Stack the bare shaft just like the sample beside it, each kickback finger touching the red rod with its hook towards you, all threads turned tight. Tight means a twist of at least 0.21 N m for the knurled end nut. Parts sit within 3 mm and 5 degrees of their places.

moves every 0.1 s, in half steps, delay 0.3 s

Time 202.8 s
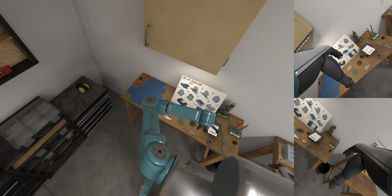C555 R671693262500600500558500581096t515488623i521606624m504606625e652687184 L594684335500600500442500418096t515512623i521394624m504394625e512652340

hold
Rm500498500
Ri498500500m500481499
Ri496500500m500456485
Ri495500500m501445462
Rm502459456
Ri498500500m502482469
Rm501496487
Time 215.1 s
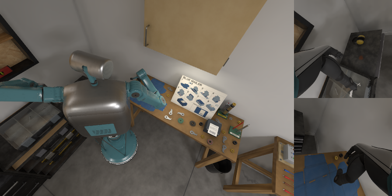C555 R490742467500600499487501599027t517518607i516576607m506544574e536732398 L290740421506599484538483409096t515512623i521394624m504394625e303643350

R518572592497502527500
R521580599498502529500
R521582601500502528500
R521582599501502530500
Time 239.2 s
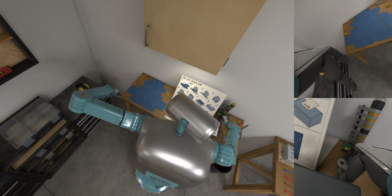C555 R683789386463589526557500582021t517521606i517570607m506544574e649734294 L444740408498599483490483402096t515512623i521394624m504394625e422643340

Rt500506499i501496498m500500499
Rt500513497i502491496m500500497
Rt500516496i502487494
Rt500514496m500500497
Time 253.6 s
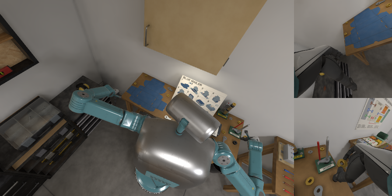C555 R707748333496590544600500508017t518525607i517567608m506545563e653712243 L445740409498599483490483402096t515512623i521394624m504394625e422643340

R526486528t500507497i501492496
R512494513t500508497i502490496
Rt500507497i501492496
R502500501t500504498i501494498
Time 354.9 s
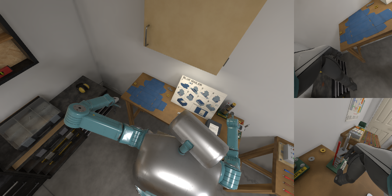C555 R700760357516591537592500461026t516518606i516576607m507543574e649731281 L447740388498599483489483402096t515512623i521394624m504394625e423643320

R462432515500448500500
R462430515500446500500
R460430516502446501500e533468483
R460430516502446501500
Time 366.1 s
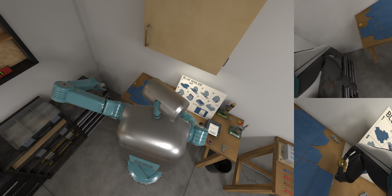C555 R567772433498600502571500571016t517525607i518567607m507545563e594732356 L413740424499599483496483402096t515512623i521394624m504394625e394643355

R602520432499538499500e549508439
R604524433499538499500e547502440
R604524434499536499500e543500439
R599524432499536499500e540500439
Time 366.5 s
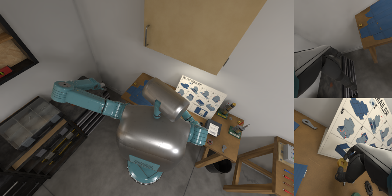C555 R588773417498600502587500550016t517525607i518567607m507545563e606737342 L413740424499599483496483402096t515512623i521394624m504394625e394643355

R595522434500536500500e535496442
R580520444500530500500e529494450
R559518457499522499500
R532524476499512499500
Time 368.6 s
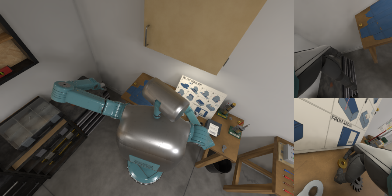C555 R623789392500600502600500507024t517520607i517573607m507545564e618738319 L413740424499599483496483402096t515512623i521394624m504394625e394643355

Rm500501504
Rt501503500i500497500m500501501
Rt501507499i501494499m500500497
R500498500t501509498i501492498
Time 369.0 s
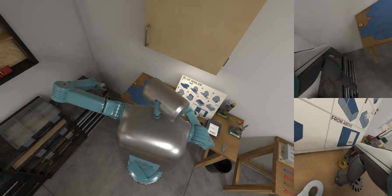C555 R623789392500600502600500507028t515517607i516577607m507543573e618738319 L413740424499599483496483402096t515512623i521394624m504394625e394643355

R501478501t501506499m500500497
R500460500503502500500t500495501i499504502m500500503
R492464500518508501500i499506502
R483476497533512501500
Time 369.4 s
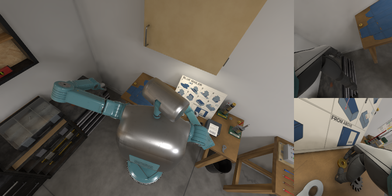C555 R623788392500600502600500507018t516524605i517570606m507543571e618738319 L413740424499599483496483402096t515512623i521394624m504394625e394643355

R479480496541516501500
R477480497544518501500e489508456
R477486497537516499500
R483494497527510498500
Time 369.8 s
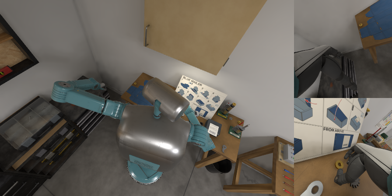C555 R621781393500598518600500501026t516519607i516575607m507543574e619738315 L413740424499599483496483402096t515512623i521394624m504394625e394643355

R489498500516506498500
R494500500507504498500
hold
hold
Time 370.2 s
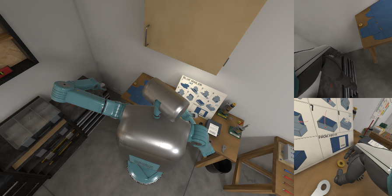C555 R617778393503591542600501491027t516518607i516576607m507543574e616740308 L413740424499599483496483402096t515512623i521394624m504394625e394643355

hold
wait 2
R516514501503500500500
R530530501
R531538500
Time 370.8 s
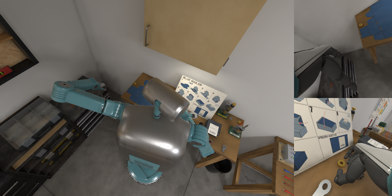C555 R616778393504590543599500490027t516518607i516576607m507543574e615740307 L413740424499599483496483402096t515512623i521394624m504394625e394643355

R524538501
R516534501
R506526500
R500514500e504498501
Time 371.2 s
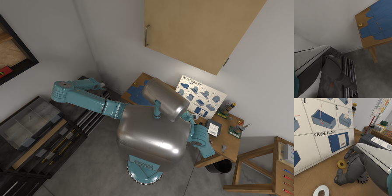C555 R622784394504590544599500490027t516518607i516576607m507543574e616739305 L413740424499599483496483402096t515512623i521394624m504394625e394643355

R499506499500498500500e506498503
hold
hold
Rt500503500i500498501
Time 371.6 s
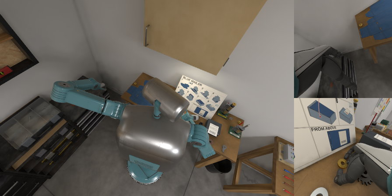C555 R623788394504589545599500490026t516518606i516575607m507543574e616739305 L413740424499599483496483402096t515512623i521394624m504394625e394643355

Rt500505500i500495501
hold
Ri501495500
Ri501495500
Ri501495500
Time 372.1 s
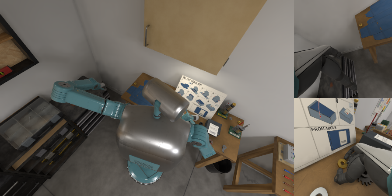C555 R623788394504589545600500490022t517521606i517573607m507543574e617739305 L413740424499599483496483402096t515512623i521394624m504394625e394643355

Rt499496500i500495500
Rt499501500i500499500
Rt500506499i501496498m500500498
Rt500512497i501492496m500500497
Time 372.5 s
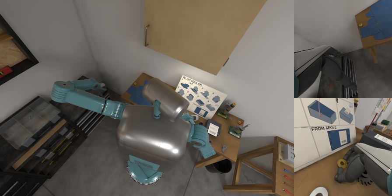C555 R623789394504589545600500490018t517523606i518567608m507544574e616739305 L413740424499599483496483402096t515512623i521394624m504394625e394643355

Rt500511497i501491496m500500497
Rt500512497i502489496m500500497
Rm500500497
Ri502488495m500500497
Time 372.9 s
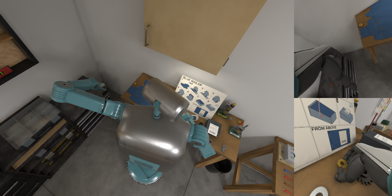C555 R623789394504589544600500491017t518524606i517567607m507544572e616739305 L413740424499599483496483402096t515512623i521394624m504394625e394643355

Rt500511496m500500497
R500504500
R500496500m500500497
R501484499
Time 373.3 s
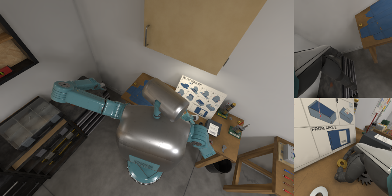C555 R623788394504589545600500490016t518524607i518567608m507544568e616739305 L413740424499599483496483402096t515512623i521394624m504394625e394643355

R513466496499496504500t500509496i502490496m500500497
R527448490500492511500t499506498i501493498m500501498
R551430479500488517500t499504498i501494498e567444462
R570416471499484521500m500501499e586416452
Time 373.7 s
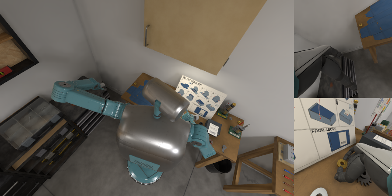C555 R623786393503590544600501491016t518525607i517567608m507544565e617739305 L413740424499599483496483402096t515512623i521394624m504394625e394643355

R583412463497484520500t499505498i501493497e588396444
R589416458497484517500
R590424456499488513500t500504498i501494497
R590432459500490511500
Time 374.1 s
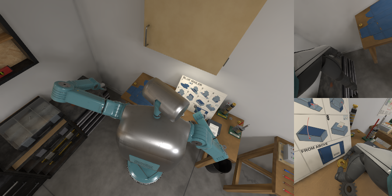C555 R635771388487589543599514500017t517525607i517567608m507545563e630728298 L413740424499599483496483402096t515512623i521394624m504394625e394643355

R591438461500492508500e515424450
R596438459499492504500
R601442453i501494498
R605446449500498497500t499506497i501493497
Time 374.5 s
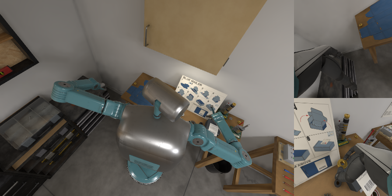C555 R654755379475588541597523509017t517525607i517567608m507545563e644702285 L413740424499599483496483402096t515512623i521394624m504394625e394643355

R607452448500498494500i501492497
R608458449501500490500
R610464448501502487500t500507497e498494493
R611470446503504486500t501508497i502490496e501492496
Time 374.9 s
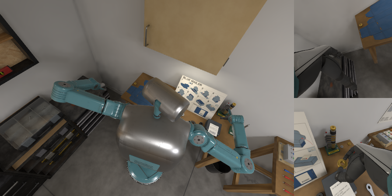C555 R675743369473588540596524512017t517525607i517567608m507545563e641699277 L413740424499599483496483402096t515512623i521394624m504394625e394643355

R610480445503506483500t500509496i502489495e503494500
R607490448501508479500t500510496i502488495
R590498456503508480500t500511496
R567506468503508483500
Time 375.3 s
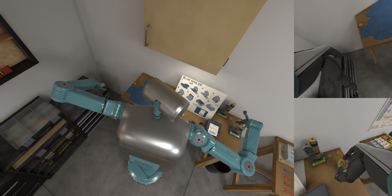C555 R700736357482589542598515511017t517525607i517567608m507545563e641698275 L413740424499599483496483402096t515512623i521394624m504394625e394643355

R542510480501506487500
R521506490
R507504496t500508497i502490496
R503502500500500497500t500505497i501493497
